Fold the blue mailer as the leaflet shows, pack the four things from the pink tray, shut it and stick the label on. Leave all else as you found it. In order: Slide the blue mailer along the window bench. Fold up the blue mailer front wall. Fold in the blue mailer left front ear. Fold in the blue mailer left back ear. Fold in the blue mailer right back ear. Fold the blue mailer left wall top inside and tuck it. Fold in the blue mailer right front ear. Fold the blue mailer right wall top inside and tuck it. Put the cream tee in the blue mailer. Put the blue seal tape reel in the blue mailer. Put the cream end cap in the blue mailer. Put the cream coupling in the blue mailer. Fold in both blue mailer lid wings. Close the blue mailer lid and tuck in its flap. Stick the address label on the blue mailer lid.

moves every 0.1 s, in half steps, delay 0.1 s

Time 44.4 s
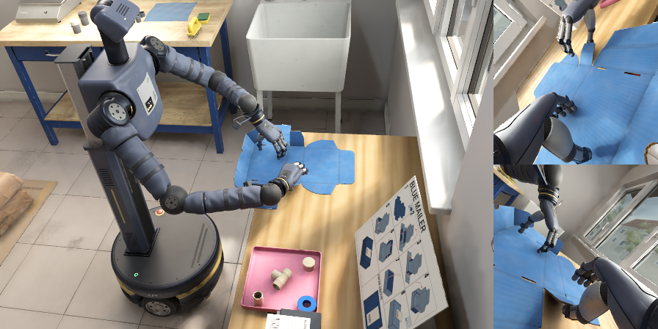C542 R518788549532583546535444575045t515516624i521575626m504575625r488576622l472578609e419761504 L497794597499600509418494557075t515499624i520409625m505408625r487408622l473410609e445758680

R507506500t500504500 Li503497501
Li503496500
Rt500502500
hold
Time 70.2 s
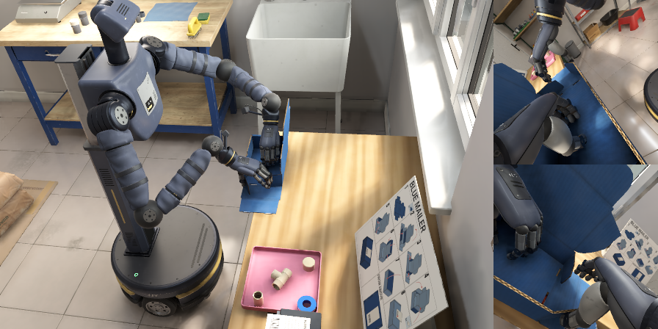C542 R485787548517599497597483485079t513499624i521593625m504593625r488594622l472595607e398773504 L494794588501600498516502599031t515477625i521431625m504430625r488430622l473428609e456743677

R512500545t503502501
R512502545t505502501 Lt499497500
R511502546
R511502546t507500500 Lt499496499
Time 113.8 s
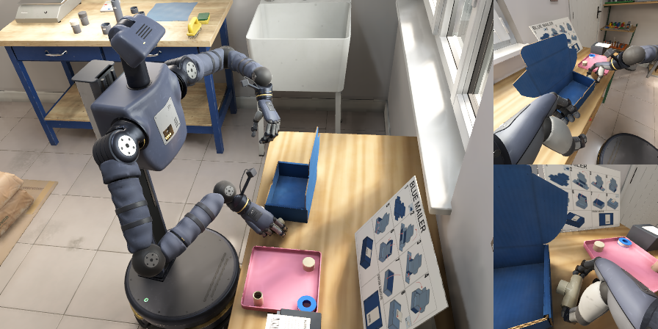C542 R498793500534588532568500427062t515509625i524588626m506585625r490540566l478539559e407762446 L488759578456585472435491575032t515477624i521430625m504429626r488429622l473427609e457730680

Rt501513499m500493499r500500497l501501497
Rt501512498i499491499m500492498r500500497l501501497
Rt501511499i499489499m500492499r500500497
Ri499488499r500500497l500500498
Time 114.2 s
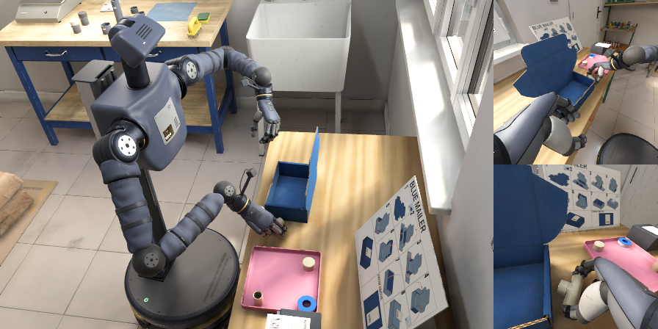C542 R498793500534588532568500427052t515515624i523585625m507579624r490540562l479540555e407762446 L488759578456585472435491575032t515477624i521430625m504429626r488429622l473427609e457730680

Rt501512499i500490500r500500497l500500498
Rl500500498
Rr500501498l500501498
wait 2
Rm499495499r499501499l500501499
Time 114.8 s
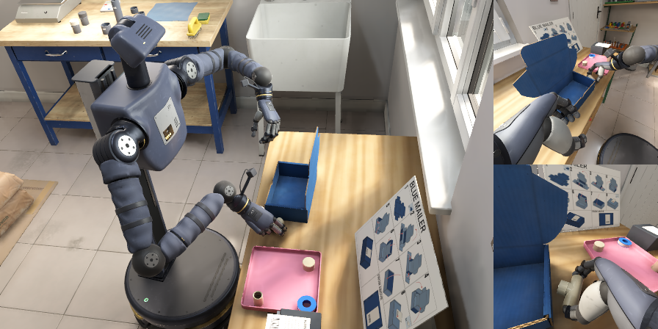C542 R498793500534588532568500427052t515515624i523585626m507578625r490542557l478542552e407762446 L488759578456585472435491575032t515477624i521430625m504429626r488429622l473427609e457730680

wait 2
R499486498r500501499
R499470498
R499448496
R498432494
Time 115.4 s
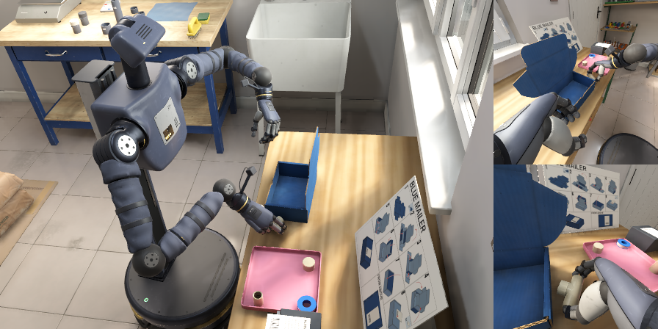C542 R498789500534588532568500427052t515515624i524585626m506578625r490542556l478542551e409760445 L488759578456585472435491575032t515477624i521430625m504429625r488429622l473427609e457730680

R498422494e526474488
R499424498e531472489
R503432508498496501500
R510444522500492500500
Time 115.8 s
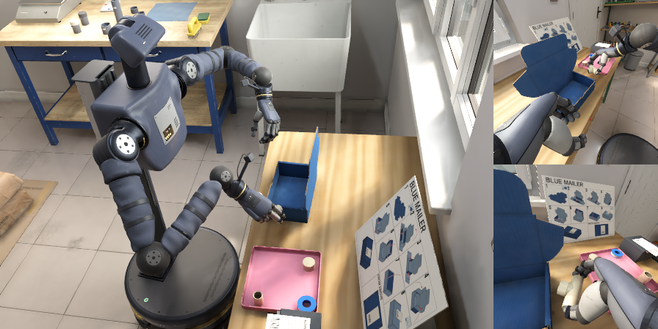C542 R498773499534588532568500427052t515515624i524585626m506578625r490542556l478542551e415755443 L488759578456585472435491575032t515477624i521430625m504429626r488429622l473427609e457730680

R519460545500484500500
R526476566500478500500
R533492584500472500500
R536500596500468500500e558500546
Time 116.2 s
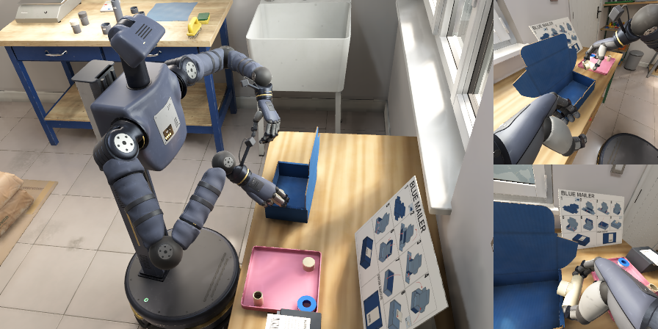C542 R502765510530588536577500437052t515515624i524585626m506578625r490542556l478542551e426755450 L488759578456585472435491575032t515477624i521430625m504429626r488429622l473427609e457730680

R539502601500468500500e559496547
R539504601502468499500e555496552
R538508599502468499500e548498552
R536510591500470500500e543498551
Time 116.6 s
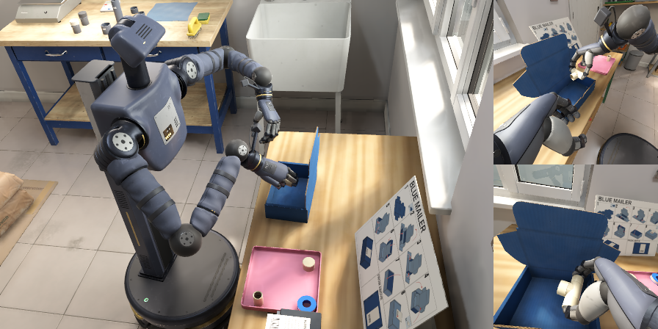C542 R510766533520588543590500457052t515515624i524585626m506578625r490542556l478542551e438754461 L488759578456585472435491575032t515477624i521430625m504429626r488429622l473427609e457730680

R530520576500474500500e531500544
R524532559502480499500e516506532
R514548536502488499500e500514522
R506560517e489522512
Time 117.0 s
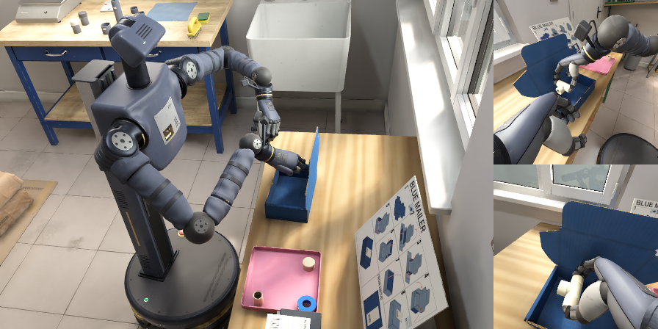C542 R516772548512588545597500474052t515515624i524585626m506578625r490542556l478542551e443755469 L488759578456585472435491575032t515477624i521430625m504429626r488429622l473427609e457729680

R502570506500498500500e480526506
R501570502e476526504
R499562498e478522503
R499548498e482518502
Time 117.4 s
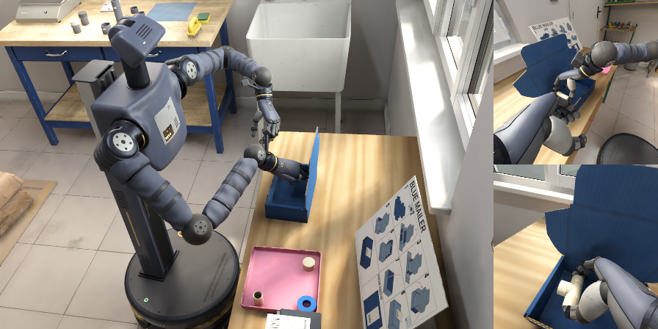C542 R517786550511588545597501476052t515515624i524585626m506578625r490542556l478542551e439760470 L488759578456585472435491575032t515477624i521430625m504429626r488429622l473427609e457729680

R499532498e489512502
R500520500t501509499i500492499m500497499e494506502
R500508500t500503500i500497500m500499500e497502499
Rt500499500i500501500m500501500
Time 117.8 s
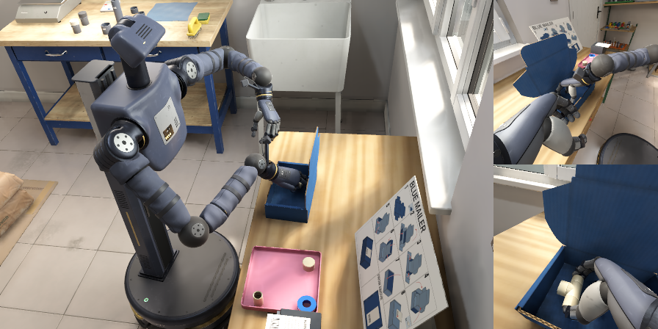C542 R517793550511588546597500476052t515515624i524585625m507578625r490542556l478542551e437762470 L488759578456585472435491575032t515477624i521430625m504429626r488429622l473427609e457729680

Rt500498500i500502500m500502500
Rt500499500i500501500m499500500
Rt500499500i500501500m500501500
Rt500497500i500503500m500503500
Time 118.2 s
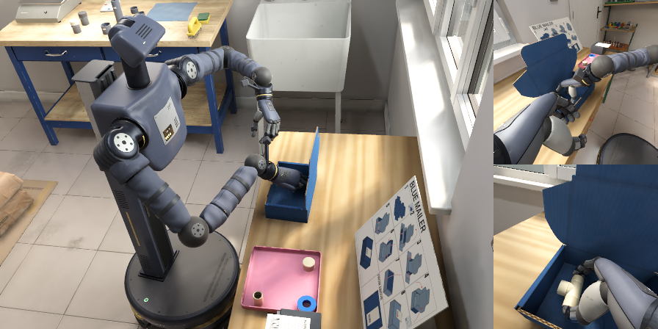C542 R517793550511588546597500476056t515512624i524587625m506580625r490542556l478542551e437762470 L488759578456585472435491575032t515477624i521430625m504429625r488429622l473427609e457730680

Rm500504500
Ri500501500m500502500
Rt500498500i500498500m500503500r500499501l500499501
Rt500495500i500499500m500505500r500497503l500500503
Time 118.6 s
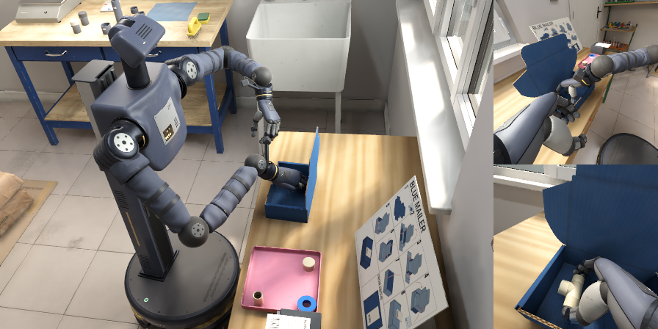C542 R517793550511588546597500476062t514510624i524589625m506583625r490542556l478542551e437762470 L488759578456585472435491575032t515477624i521430625m504429626r488429622l473427609e457730680

Rm500505500r500498506l500499504
Rl501497504
Rr500500503l501498504
Rt501497500i500503500m500503500r500500502l501499504
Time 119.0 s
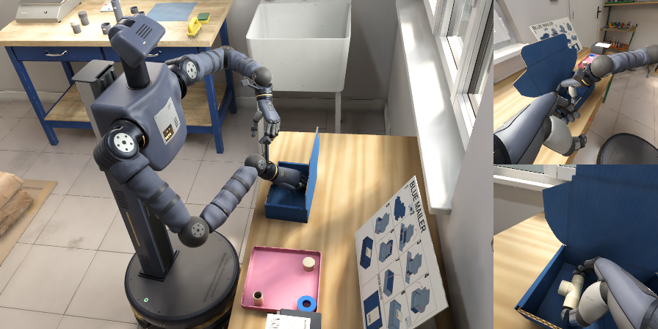C542 R517793550511588546597500476068t514505624i524588625m506588625r490540562l478539556e437762470 L488759578456585472435491575032t515477624i521430625m504429626r488429622l473427609e457730680

Rr500500502l500500502
Rr500500502l500500502
Rr500500502
Rt500496500i500503500m500503500
hold
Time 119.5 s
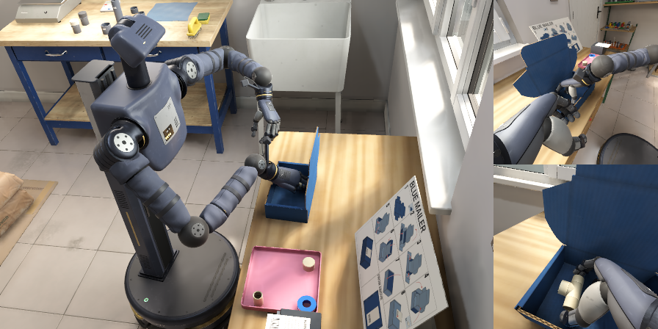C542 R517793550511588546597500476075t515502624i524592626m506592625r490540565l478539560e437762470 L488759578456585472435491575032t515477624i521430625m504429626r488429622l473427609e457730680

Rm500503500
Rr500500501
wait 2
R500488500
R500474500
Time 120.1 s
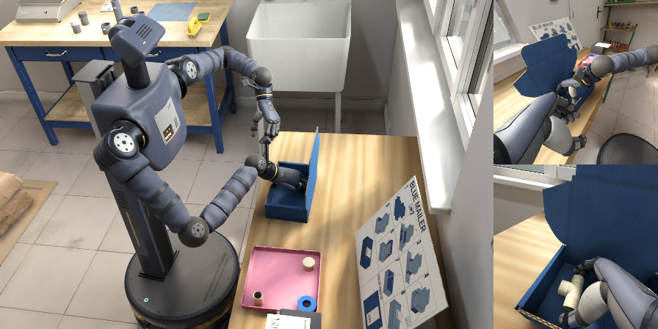C542 R517793550511588546597501476080t515499624i524594626m506594625r490540566l478539560e438762470 L488759578456585472435491575032t515477624i521430625m504429625r488429622l473427609e457730680

R500454500
R499442498
R495438489499498498500
R489442476496494498500e509470470
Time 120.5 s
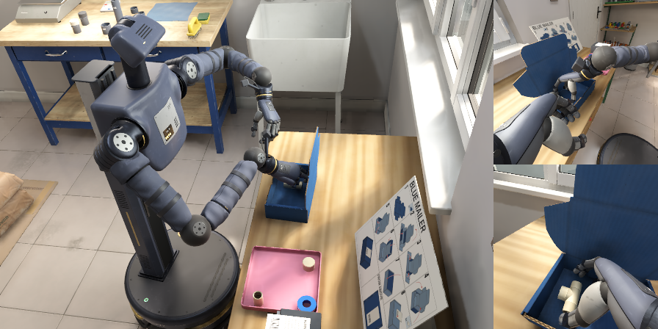C542 R517782549511588546597500476080t515499624i524594626m506594625r490540566l478539560e440758469 L488759578456585472435491575032t515477624i521430625m504429626r488429622l473427609e457729680

R479452454492488498500
R469462434486484497500t500502500m500499500
R463470417483480496500t500506500i500498500m500497500r500501499l500500499
R457478404482476495500t500502500m500498500r500501500l501500500
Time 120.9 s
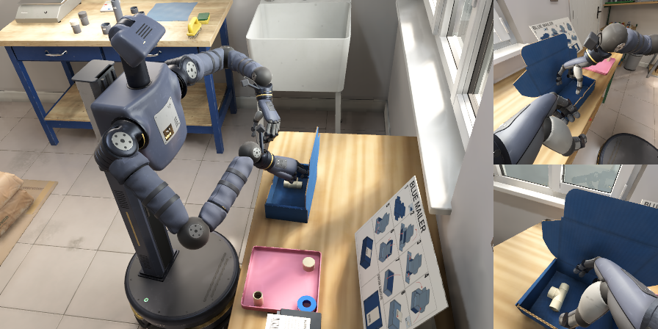C542 R511772538509591539599496485079t515500624i524594626m506594625r490540566l478539560e437751456 L488759578456585472435491575032t515477624i521430625m504429626r488429622l473427609e457729680

R460482397481474496500e443454408
R466486396481474496500t500501500i500498500m500498500e440448415
R476492397481474496500t500506500r500500499e436452427
R485500396480474494500t500501500i500498500r500499500e436452439
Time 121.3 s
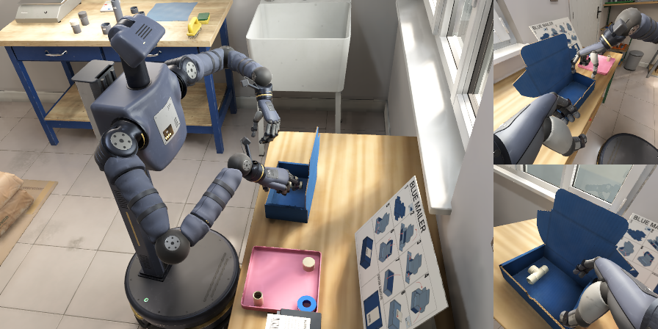C542 R503769515507596527600492505074t515503624i524591625m506591625r490541566l479539560e423741438 L488759578456585472435491575032t515477624i521430625m504429626r488429622l473427609e457730680

R493506395480474494500
R502512394481476496500t499500500i500497500m500497500
R513516391481476496500t500506500i500499500m500498500r500500499
R520522391480474494500t500501500i500498500m500498500r500501500
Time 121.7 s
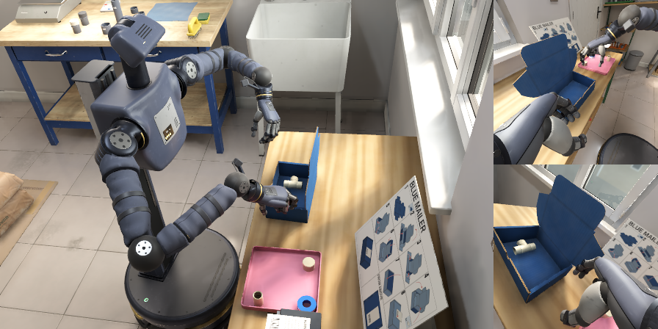C542 R502771491506599514596490525069t515505624i524589625m506589625r490540566l479539560e411733428 L488759578456585472435491575032t515477624i521430625m504429626r488429622l473427609e457729680

R523522392480474494500i500499500
R523522392480474494500t500501500i500497500m500497500
R522524390480474494500t500506500i500499500m500498500
R522526390480474494500t500504500i500497500m500497500
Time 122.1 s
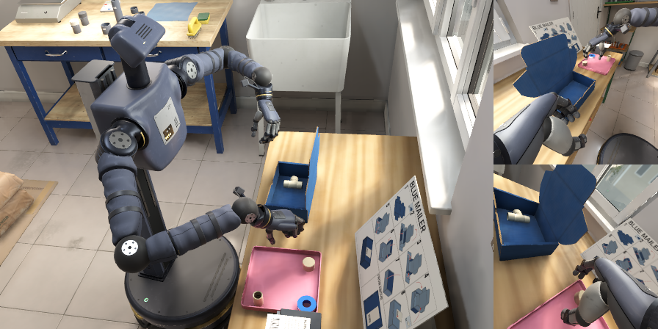C542 R507776467509600500589492545065t515507624i524587625m506587625r490541566l479539560e407729426 L488759578456585472435491575032t515477624i521430625m504429625r488429622l473427609e457729680

R523524389480476494500t500503500
R523524392478474493500t500507500i500495500m500495500r500500498l500500498
R523524392477474494500t500502500i500499500m500499500r500499500l499500500
R520522399480476494500t500498500
